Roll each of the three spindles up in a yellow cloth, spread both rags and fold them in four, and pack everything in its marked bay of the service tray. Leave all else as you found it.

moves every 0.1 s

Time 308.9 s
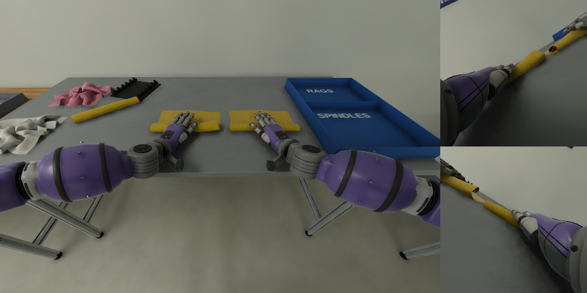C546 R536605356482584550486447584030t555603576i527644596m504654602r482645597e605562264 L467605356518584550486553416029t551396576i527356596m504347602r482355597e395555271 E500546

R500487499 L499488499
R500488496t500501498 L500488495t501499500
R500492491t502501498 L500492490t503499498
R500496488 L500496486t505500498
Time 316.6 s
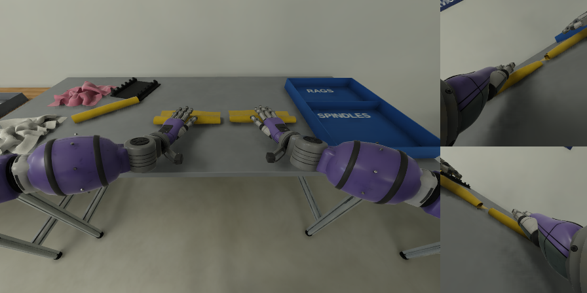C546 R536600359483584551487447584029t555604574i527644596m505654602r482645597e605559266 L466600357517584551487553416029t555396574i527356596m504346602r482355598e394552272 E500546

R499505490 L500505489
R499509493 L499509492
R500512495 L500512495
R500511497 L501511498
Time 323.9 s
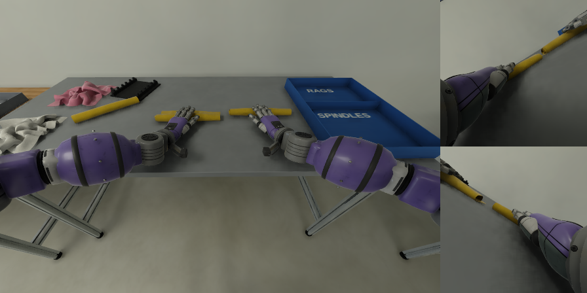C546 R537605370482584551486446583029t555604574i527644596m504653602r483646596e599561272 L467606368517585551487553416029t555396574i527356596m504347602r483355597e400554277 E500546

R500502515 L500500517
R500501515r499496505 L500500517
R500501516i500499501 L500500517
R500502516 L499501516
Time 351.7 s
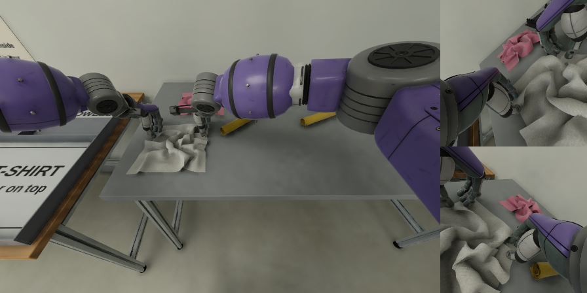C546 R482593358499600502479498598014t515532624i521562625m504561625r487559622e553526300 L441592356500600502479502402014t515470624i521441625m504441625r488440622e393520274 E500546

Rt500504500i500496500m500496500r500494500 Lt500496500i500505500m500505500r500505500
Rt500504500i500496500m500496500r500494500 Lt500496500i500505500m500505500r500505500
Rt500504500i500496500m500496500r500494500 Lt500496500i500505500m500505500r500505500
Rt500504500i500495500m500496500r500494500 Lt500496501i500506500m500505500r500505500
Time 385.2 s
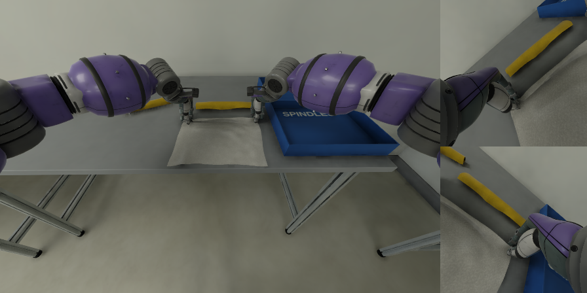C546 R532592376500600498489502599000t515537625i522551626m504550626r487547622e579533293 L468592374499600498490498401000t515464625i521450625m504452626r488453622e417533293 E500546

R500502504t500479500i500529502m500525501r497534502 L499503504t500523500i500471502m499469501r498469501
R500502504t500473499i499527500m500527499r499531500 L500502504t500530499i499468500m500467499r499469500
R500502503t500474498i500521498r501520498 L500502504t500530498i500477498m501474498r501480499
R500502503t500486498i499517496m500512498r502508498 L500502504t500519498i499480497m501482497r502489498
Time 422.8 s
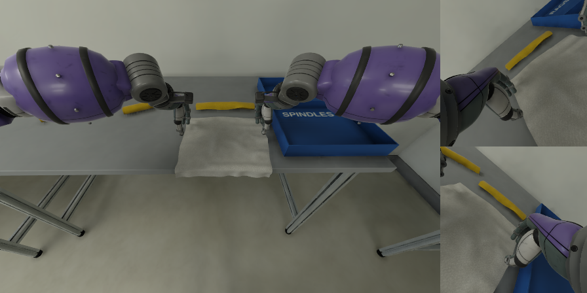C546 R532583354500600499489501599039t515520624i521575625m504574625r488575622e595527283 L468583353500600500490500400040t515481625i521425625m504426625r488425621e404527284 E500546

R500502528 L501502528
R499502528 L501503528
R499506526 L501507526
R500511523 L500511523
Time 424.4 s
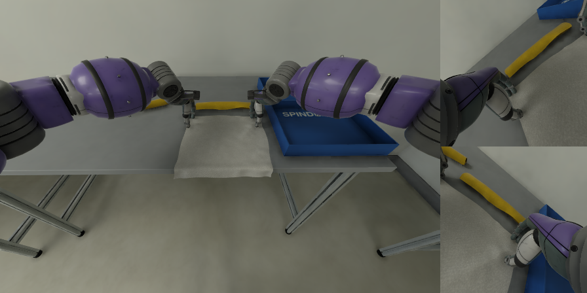C546 R532593375500600500489500599040t515519624i521574625m504574625r488575622e581533292 L469593374500600500490500400040t515482625i521426625m504426625r488425621e418534293 E500546

R500502514 L500502514t501498499
R500502515t500500501 L500502515
R500502514 L500502514
R500502512i500502500 L500502512t499501500
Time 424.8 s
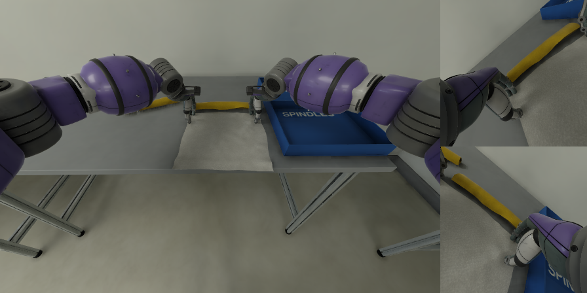C546 R532593380500600500489500599039t515519625i521573626m504574625r488575622e576534294 L469592380500600500490500400038t516480624i521427626m504426625r488425621e423535295 E500546

R500502508t500501500m500501500 L500502508i501498500
R500502505 L500502504
Rt500502499m500501500 L499502502i501497500
Ri500501500 Li500497500
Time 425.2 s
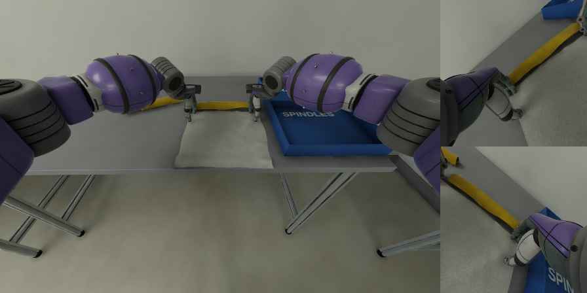C546 R532593383500600500489500599040t515519625i521574626m504574625r488575622e574535295 L469592382500600500490500400039t515481624i522426625m504426625r488425621e425535295 E500546

R500502500
hold
R500501500t500499500i500502500m500502500r500501500 L500501500t500501500i500497500m500499500r500499500
R500497500 L500497500
R501491498i500502500 L500491499m500498500r500499500
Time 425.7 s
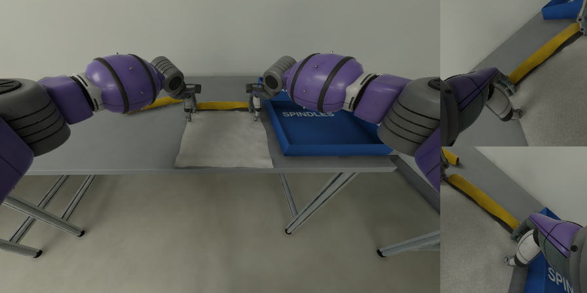C546 R532592383500600500489500599041t515519624i521576625m504576625r488575622e574534295 L469592382500600500490500400042t515481624i521423625m504425625r488425621e425535295 E500546

R502485493500502500500t500499500 L500485494500499500500
R503483487500504500500i500499500m500499500e513485495 L500483489500497500500i500501500m500500501
R503486481500505500500 L501486484500495500500m500501500e488486495
R504490478500505500500 L501490480500495500500
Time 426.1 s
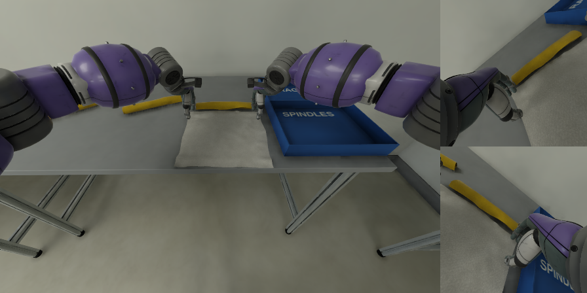C546 R533586377500600500495500600041t515519624i521575625m504575625r488576622e579530293 L469586377500600501495501400042t515481624i521424625m504425625r488424621e421531294 E500546

R503494475 L501495477i500501500
R501498474 L500498475
R500500474 L500499474
R500500474 L500500473
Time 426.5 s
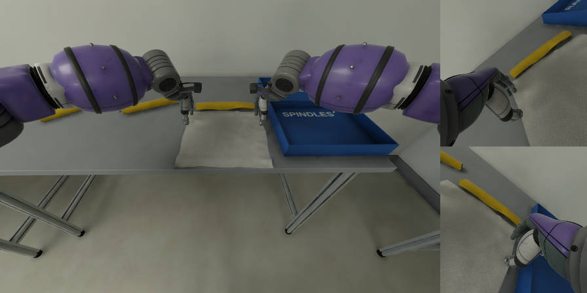C546 R534585366500600501496499600041t515519624i521575625m504575625r488576622e588528289 L469585366500600501496501400041t515481624i521425625m504425625r488424621e413529290 E500546

R500503474 L500503474
R500506476 L500506476
R500508481 L500508481e493499496
R500507487 L500507487
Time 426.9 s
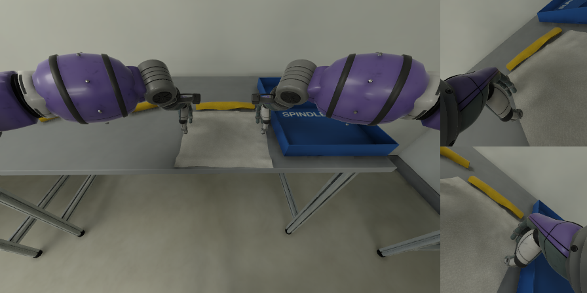C546 R534587358500600501496499600041t515519624i521575625m504575625r488576622e593529285 L469587358500600501496501400041t515481624i521425625m504425625r488424621e408529287 E500546

R500505493 L500504493
hold
hold
hold
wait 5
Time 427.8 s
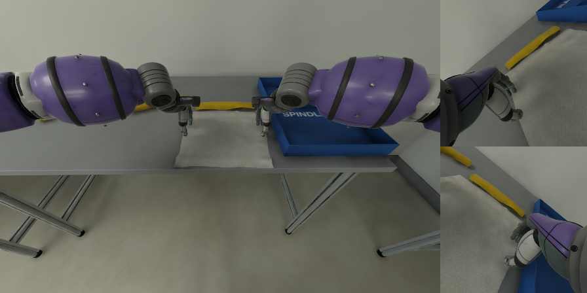C546 R534588356500600500496500600041t515519624i521575625m504575625r488576622e594529284 L469588356500600500496500400041t515481624i521425625m504425625r488424621e407529287 E500546

R500503500 L500504500
R500507500 L501507500
R500509500e499501501 L501509500
R500509500 L501509500
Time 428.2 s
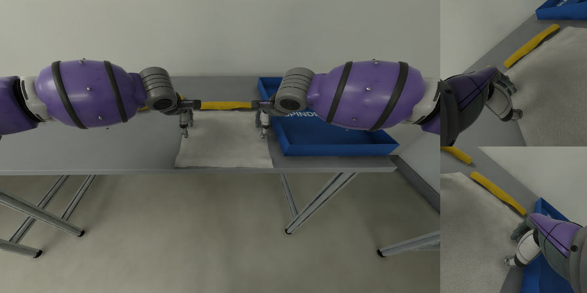C546 R534590356500600500496500600041t515519624i521575625m504575625r488576622e594529284 L469590356500600500496500400041t515481624i521425625m504425625r488424621e407530287 E500546

R500508500 L500509500
R500508499 L501508500
R500505499
R500502500 L500502500
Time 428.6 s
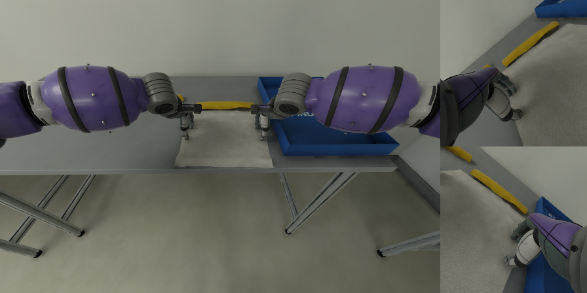C546 R534592356500600500496500600041t515519624i521575625m504575625r488576622e594530285 L470592356500600501496501400041t515481624i521425625m504425625r488424621e408532287 E500546

hold
R500502500 Lm500499500
Rt500502500i500497500m500498500r500497500 Lt500498500i500502500m500502500r500503500
Rt500504500i500495500m500495500r500495500 Lt500496500i500505500m500504500r500505500
Ri500495500r500495500
Rt500504500i500495500m500496500r500495500 Lt500496500i500505500m500504500r500505500
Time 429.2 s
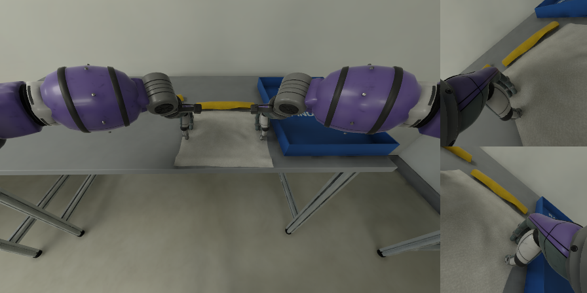C546 R534592356500600500496500600034t515521624i521570626m504571625r488571622e594530285 L470592356500600501496501400035t515479624i521429625m504429625r488429621e408532287 E500546

Rt500504500i500495500m500496500r500495500 Lt500497500i500505500m500504500r500505500
Ri500494500m500496500r500495500 Lt500497500m500504500r500505500
Rt500504500i500494500m500496500r500495500 Lt500496500i500505500m500504500r500505500
Rt500504500i500494500m500496500r500495500 Li500505500m500504500r500505500
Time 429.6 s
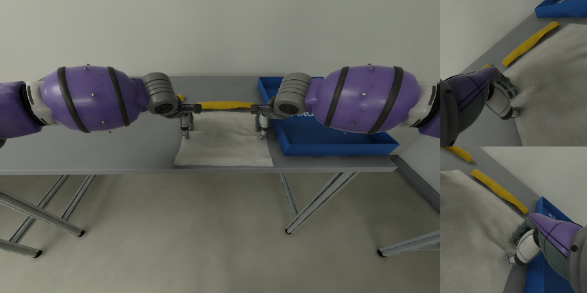C546 R534592356500600500496500600025t515524624i521564626m504566625r488564622e594530285 L470592356500600501496501400027t514476624i521434625m504434625r488435622e408532287 E500546

Rt500504500i500494500m500496500r500495500 Lt501496500i500505500m500504500r500505500
Rt500505500i500494500m500496500r500495500 Lt501495500i500505500m500504500r500505500
Rt500505500i500494499m500496500r500495500 Li500505500m500504500r500505500
Rt500505500i500493499m500496500r500495500 Lt500495500i500505500m500504500r500505500
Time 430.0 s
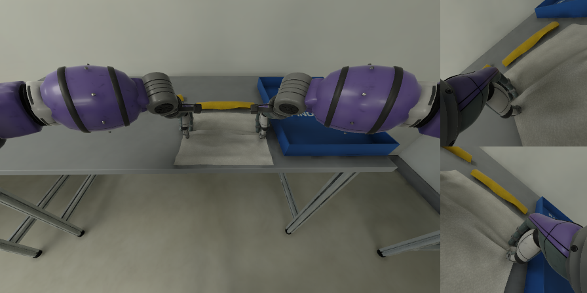C546 R534592356500600500496500600016t515528624i521558626m504561625r488559622e594530285 L470592356500600501496501400020t515473624i521438626m504437625r488441622e408532287 E500546

Rt500505500i500494500m500496500r500495500 Lt500495500i500506500m500504500r500505500
Rt500505500i500495500m500496500r500495500 Lt500494500i500506500m500504500r500505500
Rt500506500i500494500m500496501r500495500 Lt500494500i500506500m500504500r500505500
Rt500506500i500494499m500496501r500495500 Lt500494500i500506500m500504501r500505500
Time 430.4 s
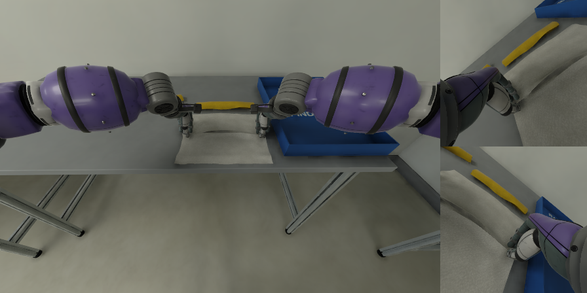C546 R534592356500600500496500600006t515533625i521552626m504556625r488553622e594530285 L470592356500600501496501400009t515468625i521445626m504442625r488447622e408532287 E500546

Rt500506500i500495499m500495500r500495500 Lt500494500i500506499m500505500r500505500
Rt500507500m500494500r500496500 L500503500t500494500i500507498m500505500r500504500
Rt500503499m500494499 Lt500493499m500506499r500503500
Rm500493499 Lt500491499m500506499
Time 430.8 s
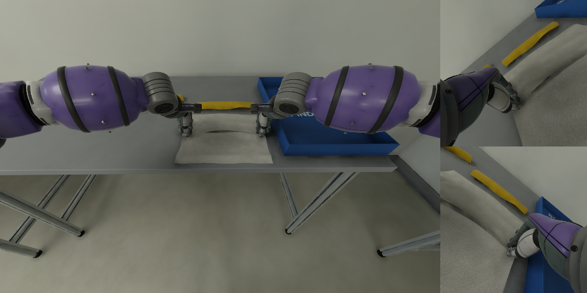C546 R534592356500600500496500600001t515535626i522550626m504551626r487547622e594530285 L470592356500600501496501400000t515464625i522452625m504447626r488453622e408532287 E500546

Rt501510497i499494498m500497498 Lt500495499i499500500m500502499
Rt501515496i498492497m501497498 Lt500491497i499501500m500503498
Rt501516496 Lt501486496i499504499m501505498
hold
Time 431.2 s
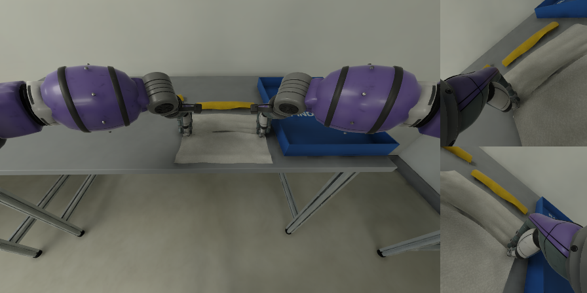C546 R534592356500600500496500600000t514535625i521549625m504551626r488547622e594530285 L470592356500600501496501400000t516461625i521452625m504446626r488453622e408532287 E500546

hold
Rm500496498 Lt500489496m500505498
hold
Lt500488496i499505498
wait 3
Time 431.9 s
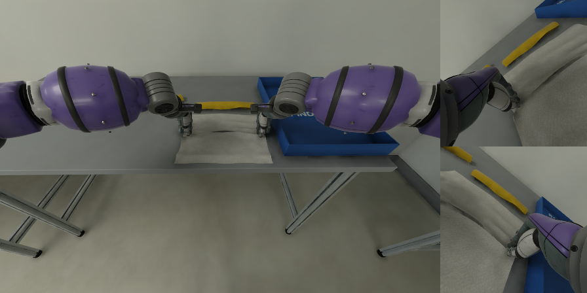C546 R534592356500600500496500600000t514535626i521550625m504552626r488547622e594530285 L470592356500600501496501400000t516461625i521452625m504447626r488453622e408532287 E500546

R501499500 L499499499
R501493499 L499494499
R500486497 L499486497499499500500
R500480495 L499480495
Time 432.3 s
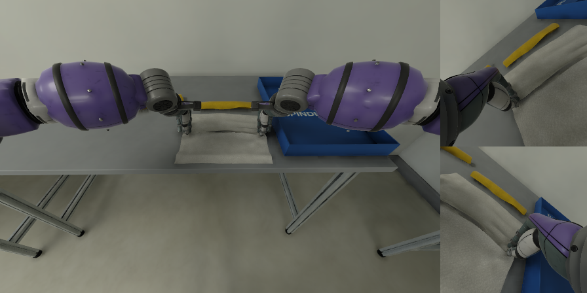C546 R534589355500600500496500600000t514536626i521550625m504552626r488547622e594529284 L469589355500600500497500400000t514459624i521451625m504450625r488453622e407530287 E500546

R500479494499500500500 L499478494e498486498
R500480494 L499480494
R500483495 L500483494499500500500
R500489495499500500500 L500489496t502493498i500503499r500496500
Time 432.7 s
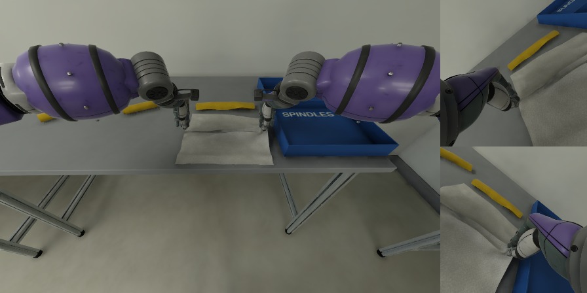C546 R534582353500600499496501600000t514536626i521550625m504552626r488547622e596526283 L469582353500600500497500400000t514459624i521451625m504450625r488453622e406526286 E500546

R500493498 L500494498
hold
L500500500t501497499i500502499m500501500
Lm500501500
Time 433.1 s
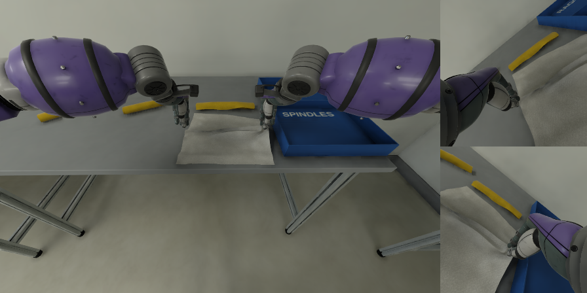C546 R534580352500600499496501600000t514536626i521550625m504552626r488547622e596525283 L469580352500600499497499400000t514458624i521450626m504450625r488449622e405526285 E500546

hold
Lt501496499
L500500500
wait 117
L501501500m500500499
L501502501500501500500t501502500i500496501m500494501r499494501
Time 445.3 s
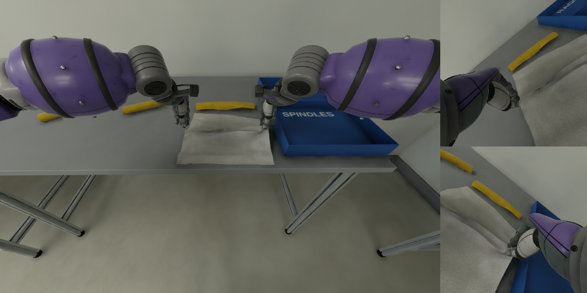C546 R534580352500600499496501600000t514536626i521550625m504552626r488547622e596525283 L469580352500600499497499400000t514459624i521449626m504450625r488449622e406526285 E500546

L502503502t501516501i500481502m499480502r499482501
L503504502t501526500i500478500m500477500r500477500
L503504502t500524500i499479499m500478499r501478499
L503504502500501500500t500514499i499486498m501487499
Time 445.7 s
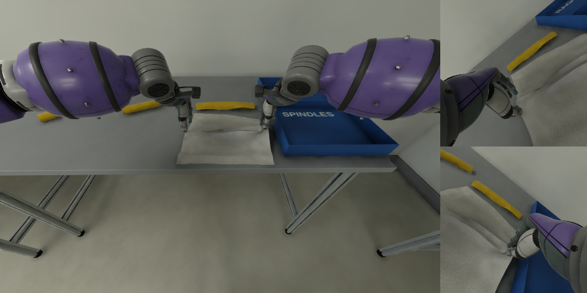C546 R534580352500600499496501600000t514536626i521550625m504552626r488547622e596525283 L470581353500600499496499400037t515480625i521428626m503427626r487427622e406526286 E500546

L503504503
L503505503501501500500i500497500
L503504502
L503504502
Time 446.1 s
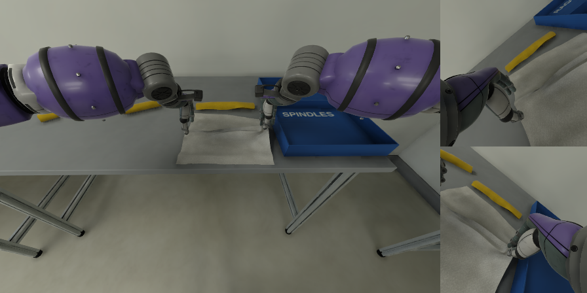C546 R534580352500600499496501600000t514536626i521550625m504552626r488547622e596525283 L472583354500600500495500400050t515486624i521421626m504421626r488421622e408528287 E500546

L503504502
L503505502500501500500
L503504502
L503504502
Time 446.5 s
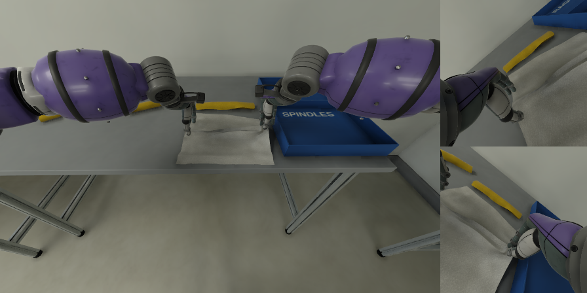C546 R534580352500600499496501600000t514536626i521550625m504552626r488547622e596525283 L473585355500600500494500400050t515486624i521421626m504421626r488420622e409529288 E500546

L503503502
L502503502501501500500
hold
L500500500500500500500
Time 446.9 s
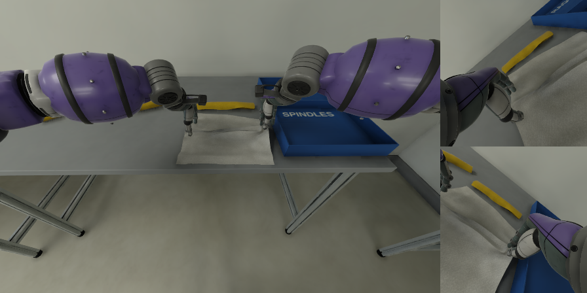C546 R534580352500600499496501600000t514536626i521550625m504552626r488547622e596525283 L474586356500600500493500400050t515486624i521421626m504421626r488420622e409529288 E500546

hold
hold
L500505500
L500510500
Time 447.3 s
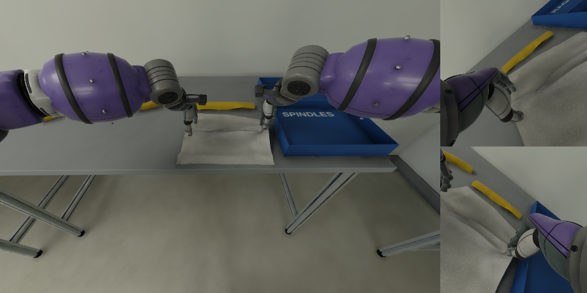C546 R534580352500600499496501600000t514536626i521550625m504552626r488547622e596525283 L474586356500600500493500400050t515486624i521421626m504421626r488420622e410530288 E500546

L500512500
L500511500
L500512500
L500511500
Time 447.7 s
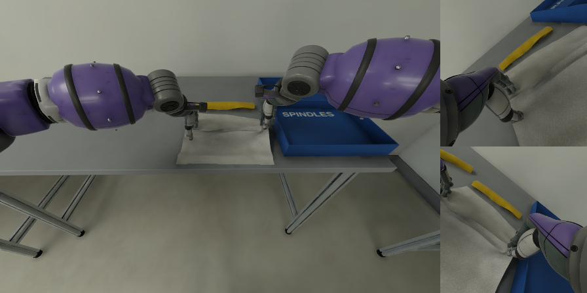C546 R534580352500600499496501600000t514536626i521550625m504552626r488547622e596525283 L474592356500600500493500400050t515486624i521421626m504421626r488420622e410532289 E500546

L500507500e501500501
Re501497499
hold
hold
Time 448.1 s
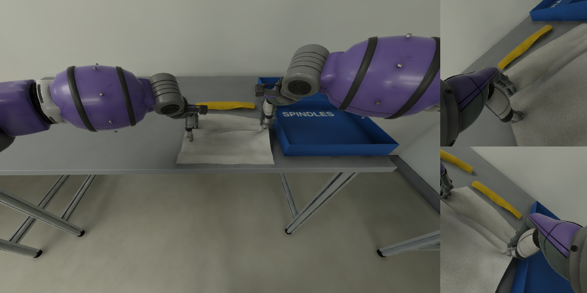C546 R534580352500600499496501600000t514536626i521550625m504552626r488547622e596524283 L474593356500600501493501400049t515486624i521421626m504421625r488420622e410532289 E500546

R500501500
hold
Lm500499500
Lt500495500i500505500m500504500r500505500
Lt500494500m500505500
Li500506500r500505500
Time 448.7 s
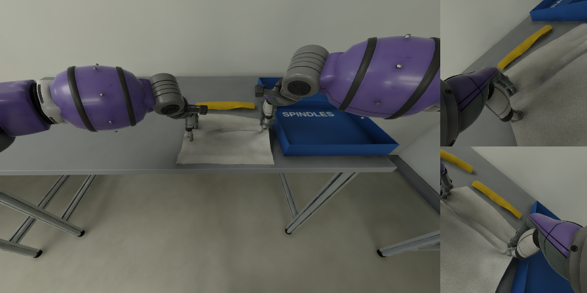C546 R534580352500600499496501600000t514536626i521550625m504552626r488547622e596524283 L474593356500600501493501400044t515483624i521424626m504424625r488424622e410532289 E500546

Lt500495500i500506500m500505500r500505500
Lt500496500i500506500m500504500r500505500
Lt500496500i500506500m500504500r500505500
Lt500496500i500506500m500504500r500505500
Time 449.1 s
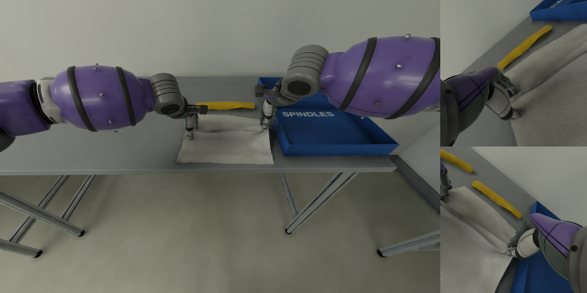C546 R534580352500600499496501600000t514536626i521550625m504552626r488547622e596524283 L474593356500600501493501400034t515479624i521430626m504429625r488430622e410532289 E500546

Lt500495500i500506500m500504500r500505500
Lt500495500i500507500m500504501r500505500
Lt500495500i500507500m500504501r500505500
Lt500495500i500507500m500505500r500505500
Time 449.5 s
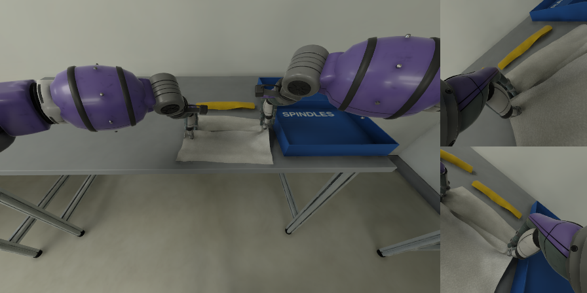C546 R534580352500600499496501600000t514536626i521550625m504552626r488547622e596524283 L474593356500600501493501400024t515474625i521436626m504434625r488435622e410532289 E500546

Lt500495500i500507500m500506500r500505500
Lt500495500i500507500m500505500r500505500
Lt500495500i500507499m500505500r500505500
Lt500495500i500508499m500505500r500505500
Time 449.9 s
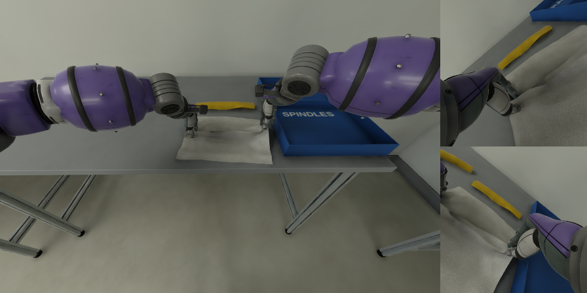C546 R534580352500600499496501600000t514536626i521550625m504552626r488547622e596524283 L474592356500600501493501400009t515468625i521446626m504441625r488442622e410532289 E500546

Lt500494500i500507499m500505500r500506500
Lt500494500i500506499m500505500r500506500
Lt500493500m500505500r500506500
Lt500497499m500506500r500505500
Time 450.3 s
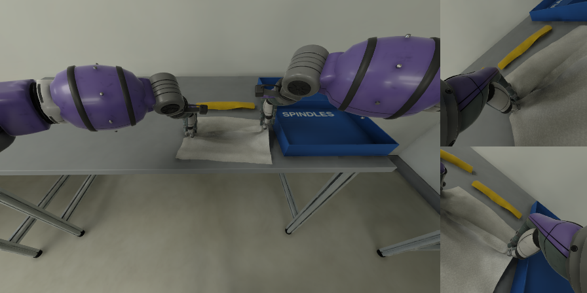C546 R534580352500600499496501600000t514536626i521550625m504552626r488547622e596524283 L474592356500600500493500400002t515466626i521450625m504447626r488449622e410532289 E500546

Li500502500m500506500
Lt501492498i500502499m500501499
Lt501486497i500505498m500500498
Lt501483496i499507498m500501498
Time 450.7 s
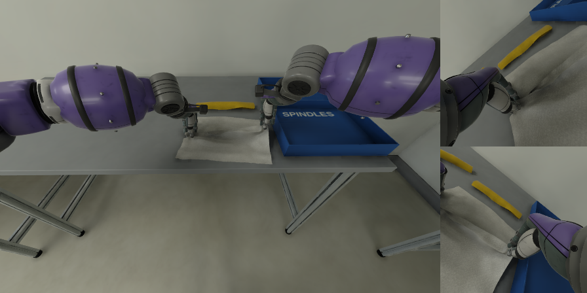C546 R534580352500600499496501600000t514536626i521550625m504552626r488547622e596524283 L474592356500600500493500400001t515466625i521450626m504450626r488453622e410532289 E500546

Lt501485496
hold
hold
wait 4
R500499500 L499499499
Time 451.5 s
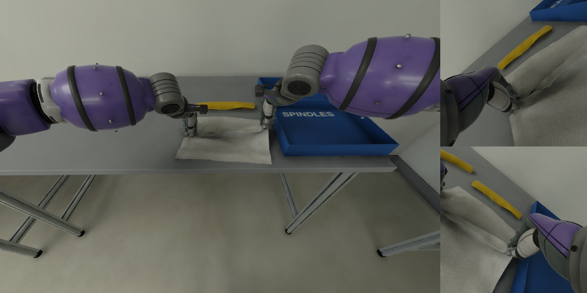C546 R534580352500600499496501600000t514536626i521550625m504552626r488547622e596524283 L474592356500600500493500400000t515464626i521450626m504449625r488453622e410532289 E500546

R500498500 L498493498
R500497499 L498484497
R500495498 L499477495499500500500
R500493496 L499476493
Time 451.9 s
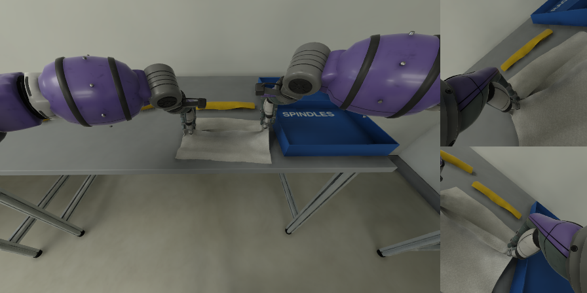C546 R534578351500600499496501600000t514536626i521550625m504552626r488547622e596524282 L473587354500600500493500400000t515464626i521450626m504449625r488453622e409529288 E500546

R500492495 L498476492499500500500
R500490493499500500500 L498478490
R500488491498500500500 L499479488498499500500
R500486490 L499479486e496486496
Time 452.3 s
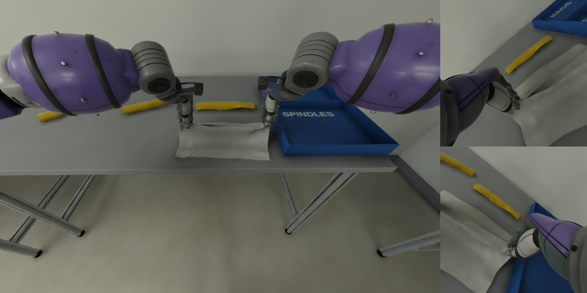C546 R534574348500600498496502600000t514536626i521550625m504552626r488547622e597522281 L473577350500600498494498400000t515464626i521450626m504449625r488453622e407525286 E500546

R500486489499500500500 L499480485498499500500
R500486487498500500500 L499481484
R500486486498500500500 L499481483498500501500
R499487484498500500500 L499484482498500501500
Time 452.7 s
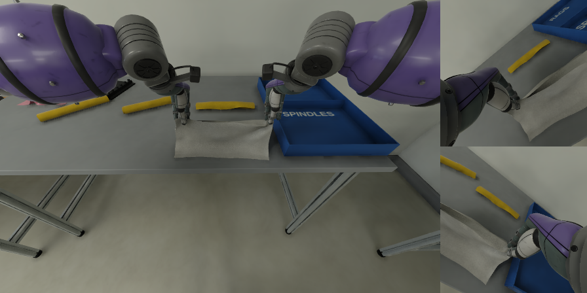C546 R534568343500600496496504600000t514536626i521550625m504552626r488547622e599519279 L472569343500600496495496400000t515464626i521450626m504449625r488453622e404519284 E500546

R500487482498500500500 L500485481498500500500
R500488480498500500500e504489493 L500487480498500500500
R500489479498500500500e505489492 L500488478497500500500
R500489478498500500500e504492493 L500489478
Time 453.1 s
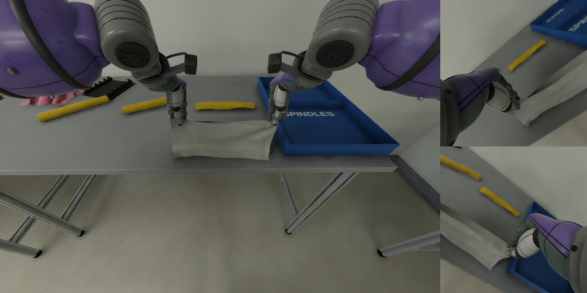C546 R534563336500600494497506600000t514536626i521550625m504552626r488547622e601515276 L472563336500600494495494400000t515464626i521450626m504449625r488453622e402517281 E500546

R500490478497500500500e506496493 L500490478498500500500
R500492477 L500492477497500501500
R500495477497500499500 L500495477497500500500
R500498477497500499500 L500498477497500500500
